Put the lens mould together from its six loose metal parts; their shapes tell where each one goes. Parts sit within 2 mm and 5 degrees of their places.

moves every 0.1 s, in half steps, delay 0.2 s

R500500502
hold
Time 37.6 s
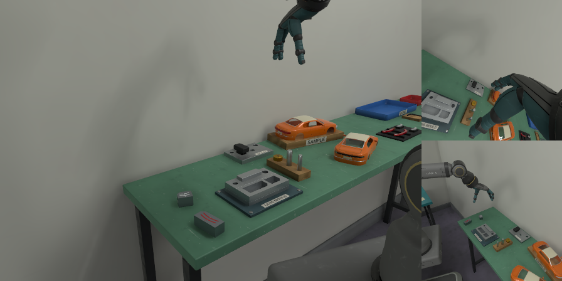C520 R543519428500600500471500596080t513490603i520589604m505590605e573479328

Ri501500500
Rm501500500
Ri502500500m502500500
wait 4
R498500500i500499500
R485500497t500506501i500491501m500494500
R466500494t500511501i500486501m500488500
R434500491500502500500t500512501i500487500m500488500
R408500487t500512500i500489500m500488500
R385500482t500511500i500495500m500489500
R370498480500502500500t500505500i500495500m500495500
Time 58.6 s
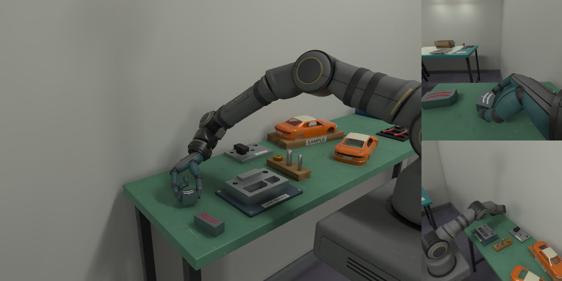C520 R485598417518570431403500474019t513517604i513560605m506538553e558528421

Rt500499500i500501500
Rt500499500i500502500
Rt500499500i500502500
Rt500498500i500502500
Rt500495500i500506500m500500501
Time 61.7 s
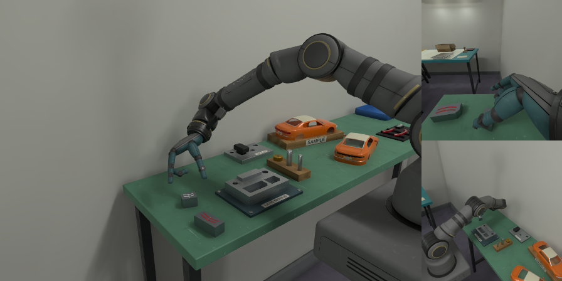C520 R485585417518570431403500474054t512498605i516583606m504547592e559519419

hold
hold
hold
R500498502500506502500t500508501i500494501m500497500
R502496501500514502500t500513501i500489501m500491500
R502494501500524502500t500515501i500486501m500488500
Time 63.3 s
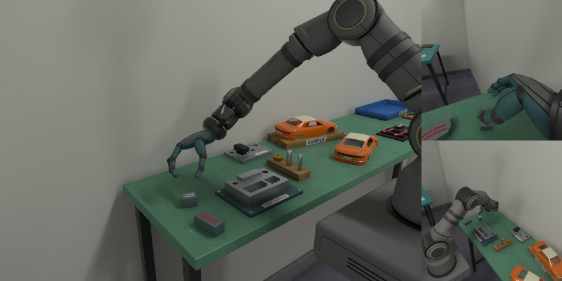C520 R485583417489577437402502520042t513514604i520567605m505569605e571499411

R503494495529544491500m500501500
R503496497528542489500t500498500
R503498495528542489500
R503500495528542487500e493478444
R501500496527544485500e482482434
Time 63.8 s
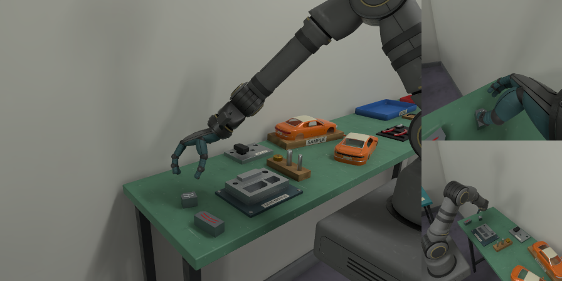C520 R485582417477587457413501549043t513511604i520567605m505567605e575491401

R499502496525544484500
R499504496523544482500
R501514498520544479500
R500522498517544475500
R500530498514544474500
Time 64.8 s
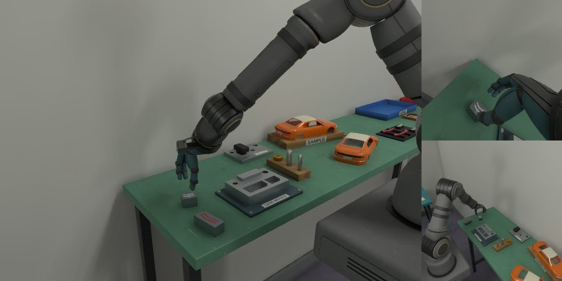C520 R485587416490599498457498590044t513511604i520567605m505567605e564492391

R500506500502516491500
hold
hold
R500498502500500500500
hold
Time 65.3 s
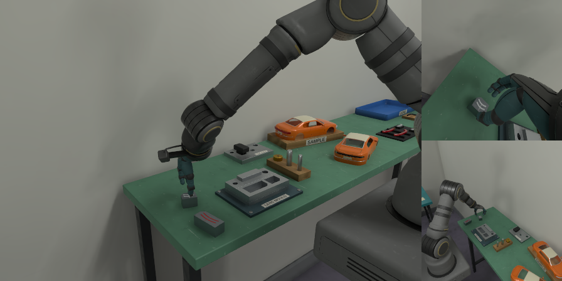C520 R485590416500600500472500596044t513511604i520567605m505567605e558497391

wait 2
R502508501t500501500i500499500m500498500
R504518501498500500500t500505500i500497500
R504530501t500502500i500498500
R502534501t500503500m500499500
R503530503t500509499i500496499m500495499
R501520504t500501500i500499500m500499500
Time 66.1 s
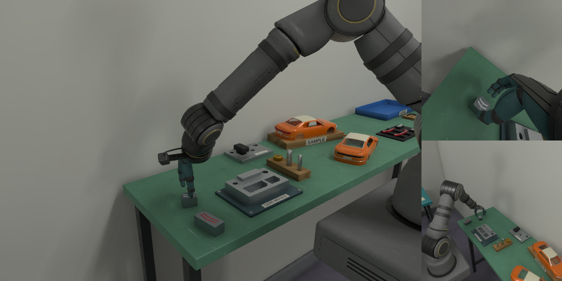C520 R485592416500600500473500596039t513514604i520566605m505566605e558498391

Rt500506500i500496500m500497500
Rt500497501i500500501m500500501
hold
Rt500502500i500497500m500498500
Rt500506500i500493500m500495500
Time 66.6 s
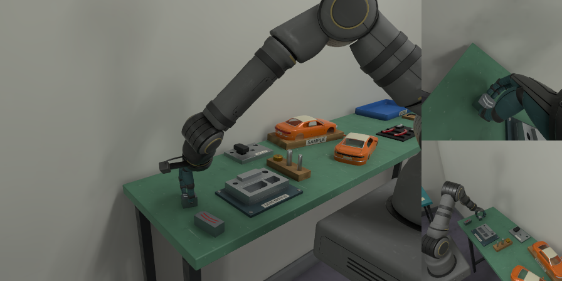C520 R485597416500600500473500596032t513518605i520563606m505563605e556499391

Rm500495500
Rt500501500i500494500m500495500
Ri500499500m500495500
Rt500507498i500496499m500498499
Rt501515496i499494498m500497498
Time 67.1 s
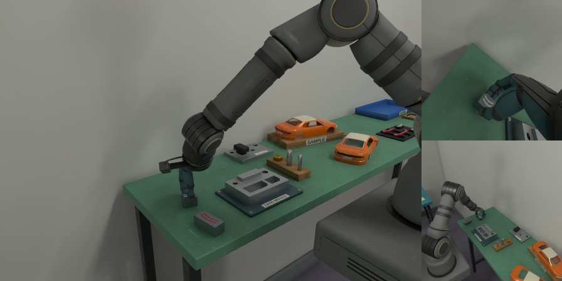C520 R485596416500600500473500596025t513520605i520558606m505558606e556499391

Rt502520494i499491497m500494497
Rt502518495
R502492501
R502484501
R500470502
R500456500
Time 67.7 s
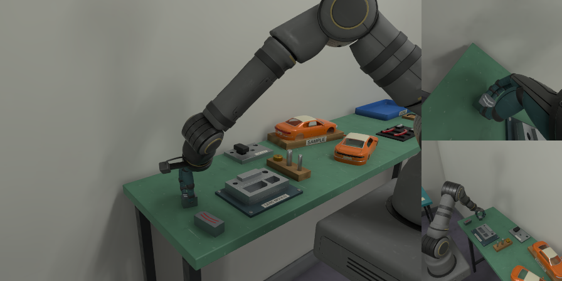C520 R485597416500600500473500596023t513521604i520557605m506557605e556499391

R500430500
R502408501
R502392501
R502390501
R502418501
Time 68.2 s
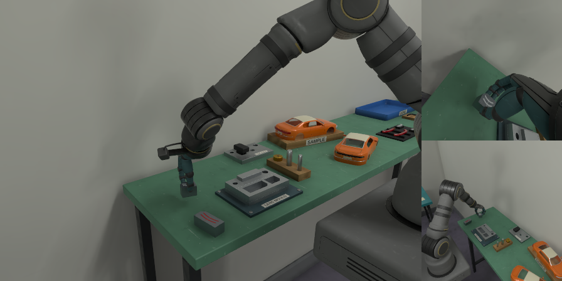C520 R485587416500600500473500596023t513521604i520557605m506557605e560495390

hold
hold
R500494502
hold
hold
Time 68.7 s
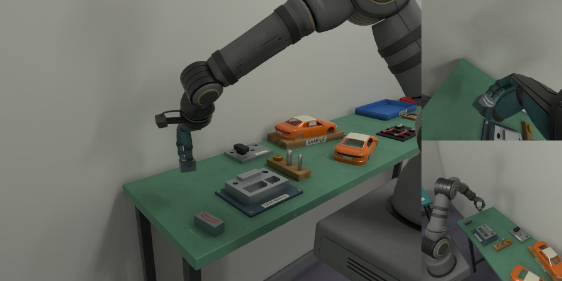C520 R485573416500600500473500596023t513521604i520557605m506557605e566491389

B501497500
B504486500
B509471500
B513456501
B516446501
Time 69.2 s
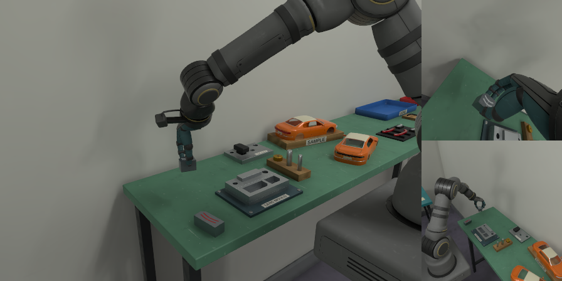C520 R486573417500600500473500596023t513521604i520557605m506557605e567491390

B517441501
B516443500
B514450500
B511462500
Rt503517495m499493497 B507477500
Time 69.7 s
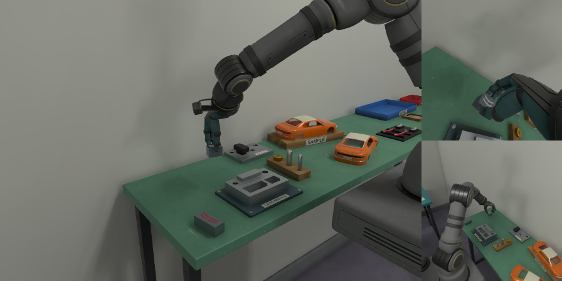C520 R501573436500600500473500596023t513521604i520557605m506557605e583491411

hold
hold
hold
hold
hold
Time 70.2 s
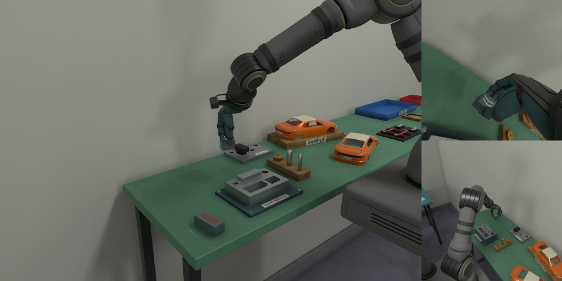C520 R510573447500600500473500596023t513521604i520557605m505557605e590491419

hold
hold
R504498499500490500500
R508498498500480500500
R513498495500464500500
R517496494500450500500
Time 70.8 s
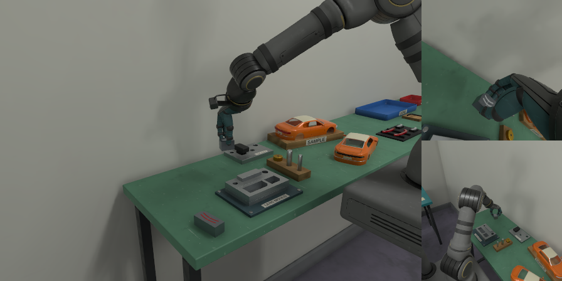C520 R509573447500600500472500596023t513521604i520557605m505557605e590491419

R520496491500436500500
R522496491500428500500
R524498488500424500500
R524498488500422500500
R524498488500420500500
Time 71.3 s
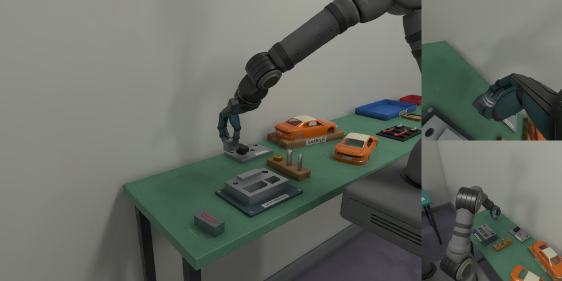C520 R512573445500600500442500581023t514521604i520557605m505557605e598486418

R524498488498420500500
R524498490500420500500
R524500490500422500500e550514579
R522498491500420500500e554528604
R522496489498420500500e558546624
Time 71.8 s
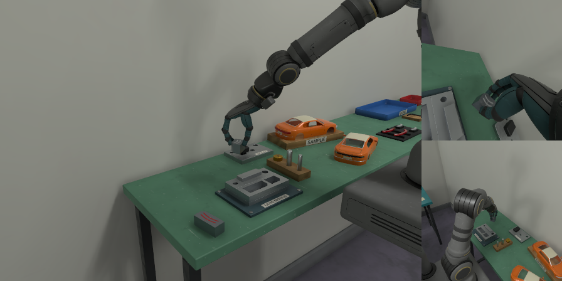C520 R517573442501600500408501540023t514521604i520557605m505557605e607484421

R522492489499420502500e559562628
R522490489499420502500t501517495i498490497m500494498
R522492491499420502500
R522494491498420500500
R524496490500420500500
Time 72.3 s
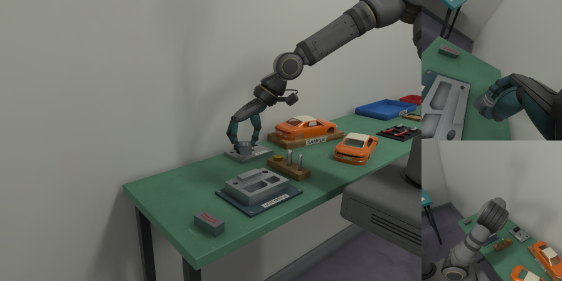C520 R521573440501600500400501493023t514521604i520557605m505557605e617492442

R524498488500420500500
R523498486500420500500
R523500486500420498500
R524500488500420498500
R524500488500420498500
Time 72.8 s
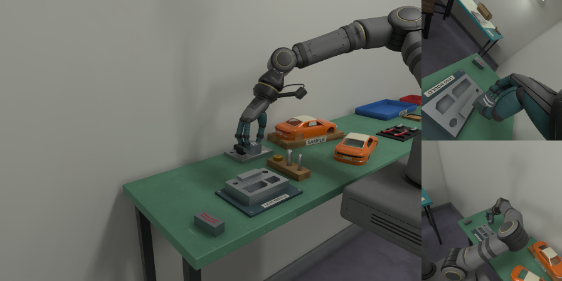C520 R526573438501600501418501443023t513521604i520557605m505557605e621509459

R524498488500420500500
R523498486500422500500
R523498486500422498500
R523498486500422498500
R523500486500420498500t500517495
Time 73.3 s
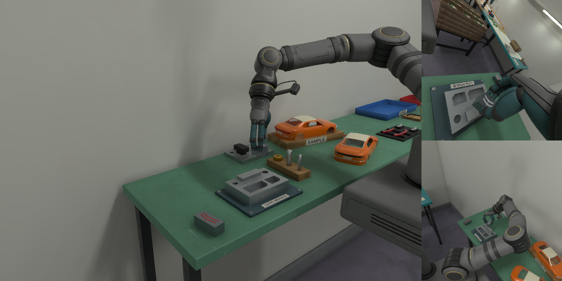C520 R530573435501600501465501406023t513521604i520557605m505557605e615519464

R524502488500420498500e450528496
R524508488500420498500
R524516488500422498500
R521530487500426500500
R520546489500434500500
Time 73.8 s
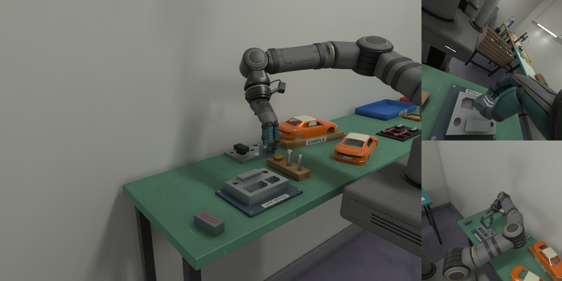C520 R535573432501600501518501402023t512522604i520557605m505557605e605524463

R515556492500452500500
R511556495500470498500
R506540499
R504522499
hold
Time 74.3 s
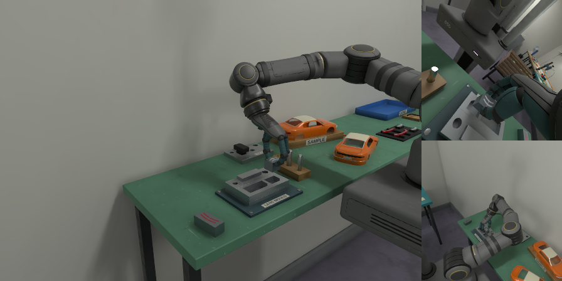C520 R538582430501600501556501417023t512522604i520557605m505557605e598529462

hold
Rt503517496m500493498
hold
hold
hold
